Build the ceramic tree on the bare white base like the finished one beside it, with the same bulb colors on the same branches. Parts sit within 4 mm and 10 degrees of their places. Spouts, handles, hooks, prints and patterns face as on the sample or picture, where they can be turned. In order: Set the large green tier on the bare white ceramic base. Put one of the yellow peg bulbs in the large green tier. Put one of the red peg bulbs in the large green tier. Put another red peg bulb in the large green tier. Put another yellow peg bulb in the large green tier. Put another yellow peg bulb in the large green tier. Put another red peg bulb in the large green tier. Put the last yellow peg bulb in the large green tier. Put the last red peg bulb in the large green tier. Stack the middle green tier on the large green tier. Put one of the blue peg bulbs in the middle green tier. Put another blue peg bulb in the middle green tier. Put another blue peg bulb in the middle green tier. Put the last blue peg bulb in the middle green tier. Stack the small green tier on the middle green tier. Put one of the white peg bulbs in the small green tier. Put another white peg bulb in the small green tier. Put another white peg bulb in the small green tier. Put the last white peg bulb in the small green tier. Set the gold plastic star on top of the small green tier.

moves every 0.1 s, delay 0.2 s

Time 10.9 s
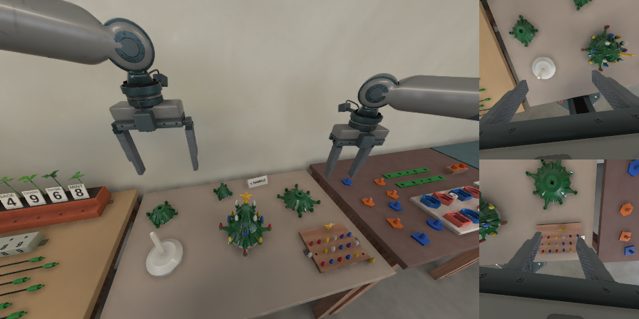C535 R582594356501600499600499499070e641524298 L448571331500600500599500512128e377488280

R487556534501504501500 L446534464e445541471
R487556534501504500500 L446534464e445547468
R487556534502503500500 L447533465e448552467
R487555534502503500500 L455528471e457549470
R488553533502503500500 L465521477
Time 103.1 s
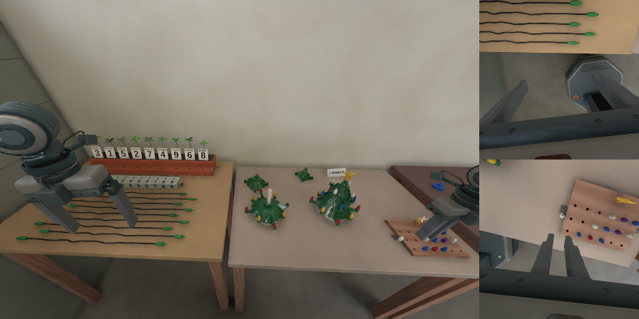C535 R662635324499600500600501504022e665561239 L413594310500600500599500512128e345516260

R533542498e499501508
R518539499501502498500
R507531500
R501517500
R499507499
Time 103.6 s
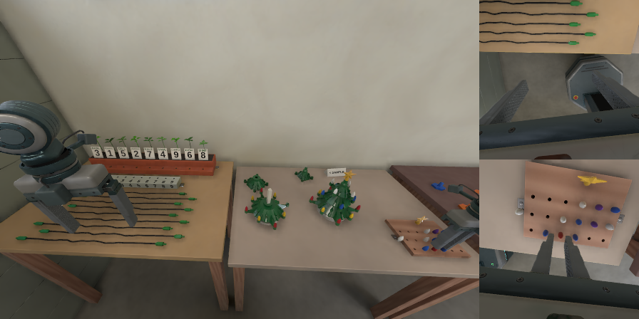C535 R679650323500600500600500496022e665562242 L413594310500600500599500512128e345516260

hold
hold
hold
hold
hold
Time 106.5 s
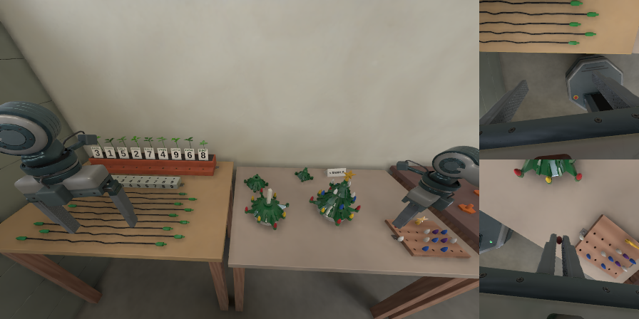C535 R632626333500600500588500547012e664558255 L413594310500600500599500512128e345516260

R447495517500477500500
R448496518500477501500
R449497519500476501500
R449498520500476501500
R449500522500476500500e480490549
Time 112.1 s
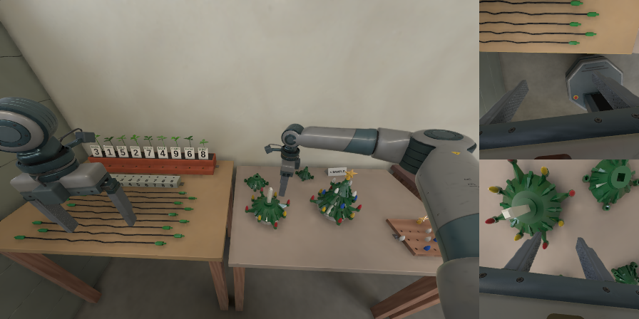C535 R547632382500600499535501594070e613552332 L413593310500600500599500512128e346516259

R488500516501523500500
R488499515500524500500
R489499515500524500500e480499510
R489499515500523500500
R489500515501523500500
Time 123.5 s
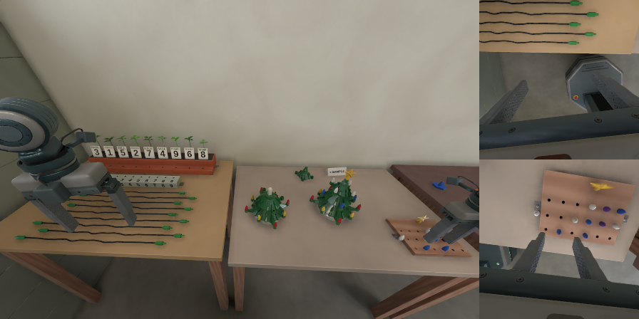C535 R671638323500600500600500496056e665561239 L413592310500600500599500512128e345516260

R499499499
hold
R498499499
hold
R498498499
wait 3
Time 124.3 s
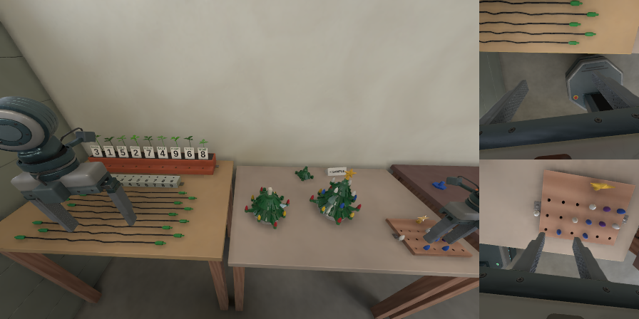C535 R671638323500600500600500496056e665561239 L413592310500600500599500512128e345516260

R499508499500500500466
R500517499
R500527499
R500531499
R499528499
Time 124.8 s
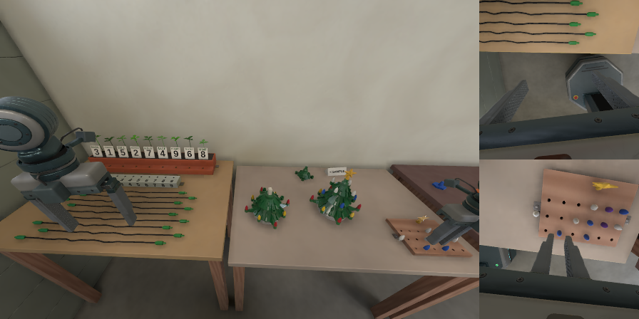C535 R671643323500600500600500496022e665561240 L413592310500600500599500512128e345516260

R499521499
R499511499
R499504499
hold
hold
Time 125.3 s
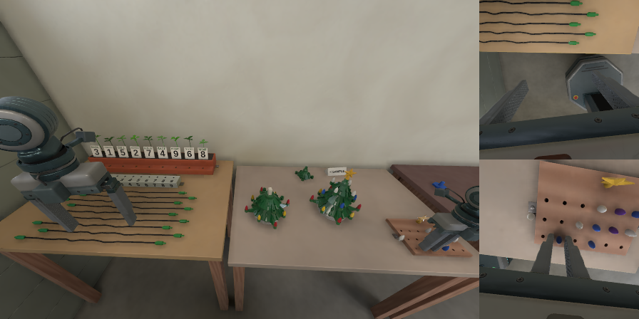C535 R671652323500600500600500496022e665561242 L413592310500600500599500512128e345516260

hold
R500498499500500500489
hold
hold
R499499499
R498493500
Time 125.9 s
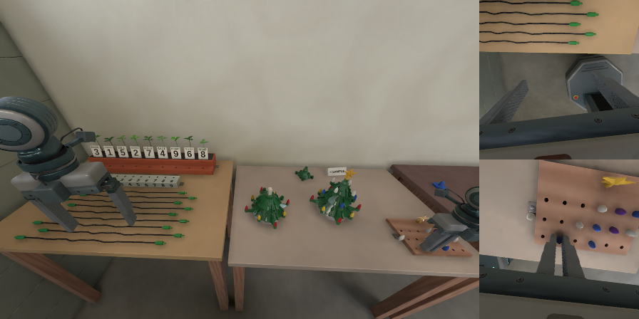C535 R671652323500600500600500496012e665561242 L413592310500600500599500512128e345516260

R496481500
R486471503500498500500e499503497
R470467507500495500500
R453469511500491500500
R442472514500489500500
R437474515500487500500
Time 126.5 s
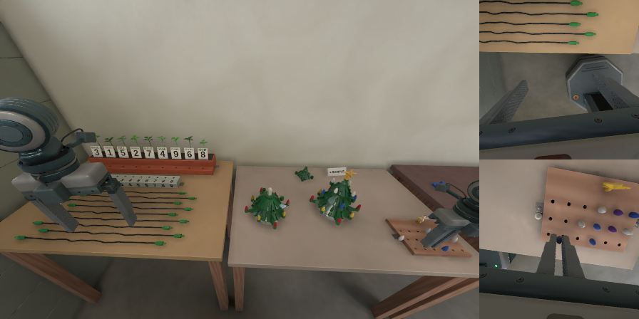C535 R665644325500600500600500499011e665562241 L413593310500600500599500512128e345516260

R435476515500485500500
R435477515500483500500
R434478515499482501500
R434479516499481501500
R434480516500480501500
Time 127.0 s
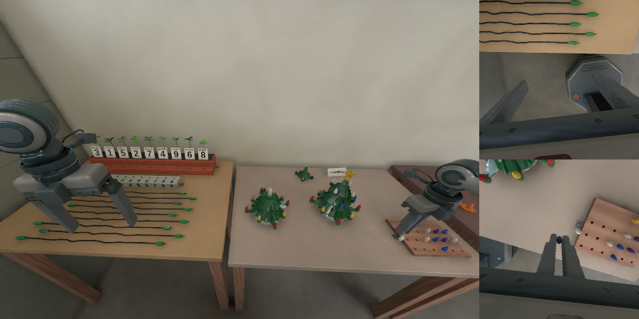C535 R638634332501600501598499520011e664559252 L413593310500600500599500512128e345516260

R434480516500480501500
R434480515500479501500
R434480515500478501500
R434481516500477500500e480485555
R433481516500477500500
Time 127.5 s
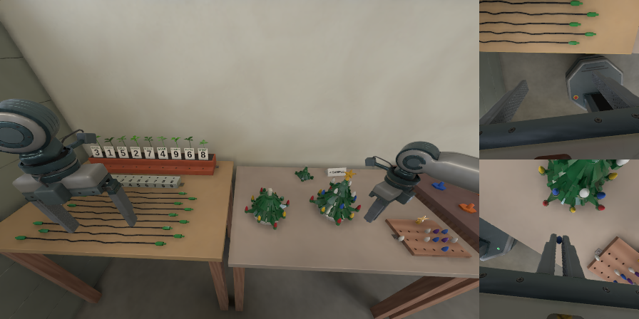C535 R611626339500600500588500548011e660555272 L413593310500600500599500512128e345516260

R434481516500478500500
R434481515500478501500
R434482515500478501500
R433483515500478501500
R433484516500478501500e457484555
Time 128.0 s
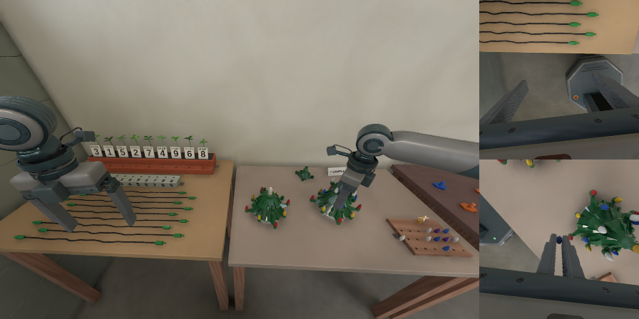C535 R583617346501600500567500574011e648547296 L413592310500600500599500512128e346516259

R433486516500479501500e453484553
R433487516500479501500e450484550
R432489516500480501500
R432491516501481500500
R432496516501483500500
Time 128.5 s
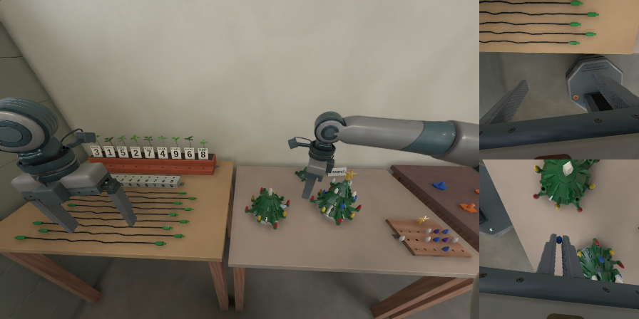C535 R554611353500600499540500592011e629541319 L413593310500600500599500512128e346516259

R433502516501484500500
R436512515500486501500e441503535
R441524514500488501500
R454532511500492501500
R471535507501495501500
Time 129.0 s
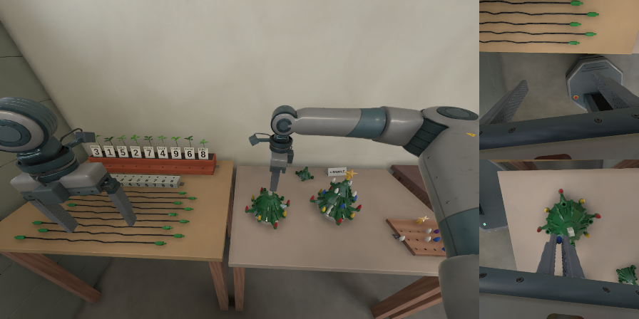C535 R526612360501600499517500599011e604540335 L413593310500600500599500512128e346516259

R487528503
R497516500
R500506499
hold
hold
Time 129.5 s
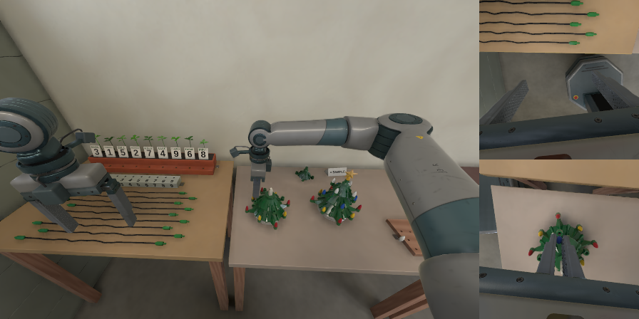C535 R516624363500600500511500599012e597547339 L413593309500600500599500512128e346516259

hold
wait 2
R502499499
R503499499
hold
hold
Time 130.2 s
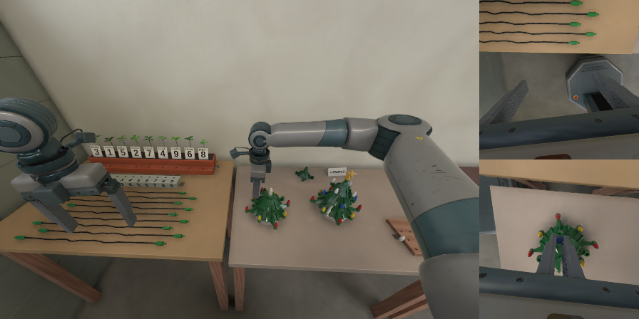C535 R516624363500600500511500599012e597547339 L413593310500600500599500512128e346516259

hold
R501506499
R502512499
R502518499
R501518500
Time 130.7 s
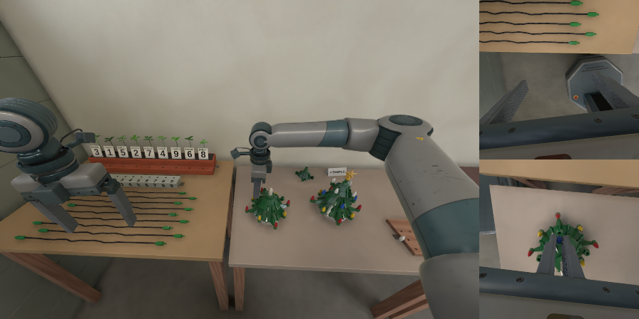C535 R516626363500600500511500599012e598548339 L413593310500600500599500512128e346516259

R501515500
R501510499
R501506499
hold
hold
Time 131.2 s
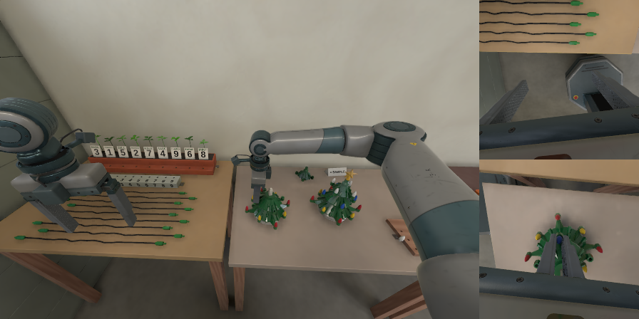C535 R517632363500600500511500599012e597551339 L413593310500600500599500512128e346516259

hold
hold
R500500499500500500510
hold
hold
R501499499
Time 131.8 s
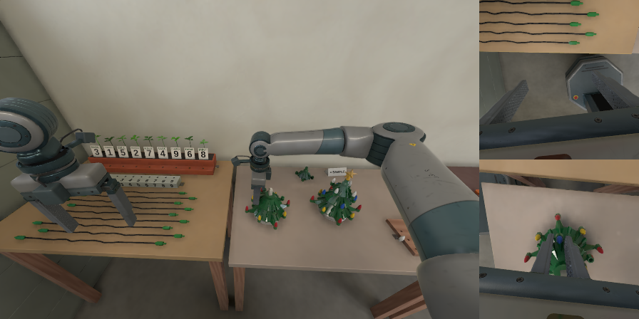C535 R517632363500600500511500599022e597552340 L413593310500600500599500512128e346516259

R501491499
R501477499e500486499
R506461498e505476496
R515447495500502500500
R530446491500504500500
R546454487500508500500
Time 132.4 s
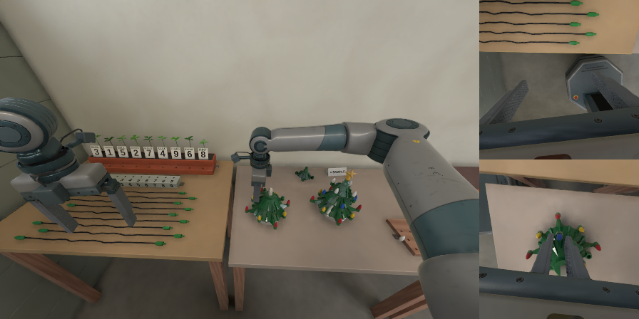C535 R517624363500600500511500599022e599545338 L413593309500600500599500512128e346516259

R558469483500510500500
R566482481500513500500e556494465
R569492480499514500500e557500461
R570499479499516500500e557505457
R569504479499517500500e555509454
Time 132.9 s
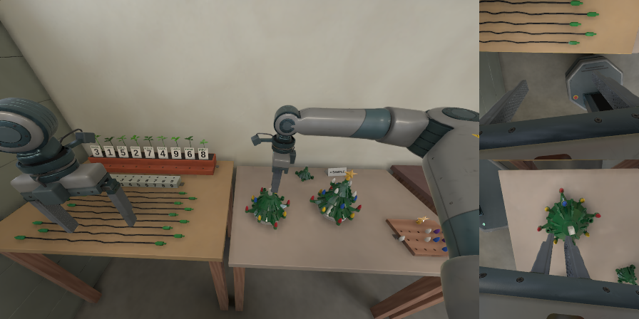C535 R538609357500600501524499597022e621539325 L413593310500600500599500512128e346516259

R569508479500518499500
R569510480500518499500
R569512480499519499500
R568513480499520500500
R568513480499521499500
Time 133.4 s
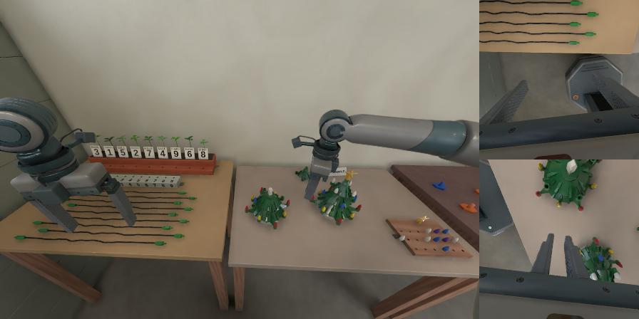C535 R567611349500600501548500588022e643545303 L413593310500600500599500512128e346516259

R568513481500521499500
R568513481500521499500
R568513482500521499500
R569513482500521499500
R569513483500521499500
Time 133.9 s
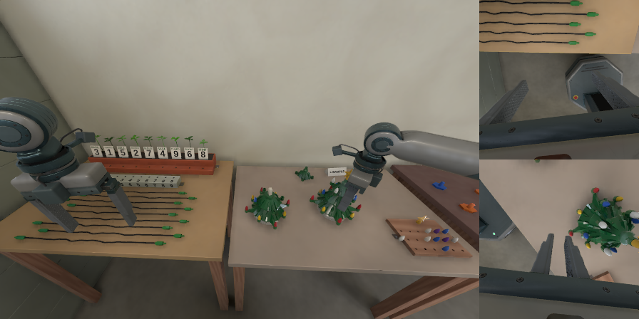C535 R596617341499600500572500569022e658553278 L413593310500600500599500512128e345516259

R569512484500521499500
R569512484500521500500
R569512485500521499500
R569513486500520499500e505510462 Le500500501
R569513488500519499500
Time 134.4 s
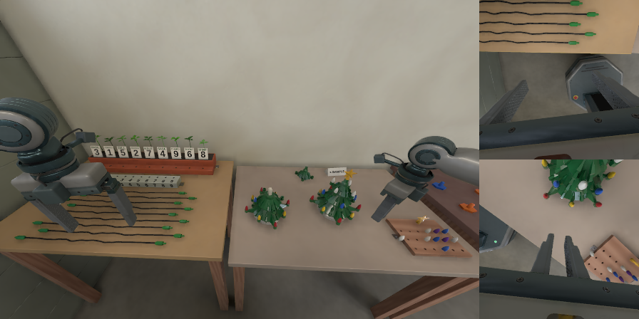C535 R626623334499600500590501543022e664558256 L413593310500600500599500512128e345516260

R569512490500518499500
R570512492500518499500
R570513494500517499500
R570513498501516499500
R568515501501514499500
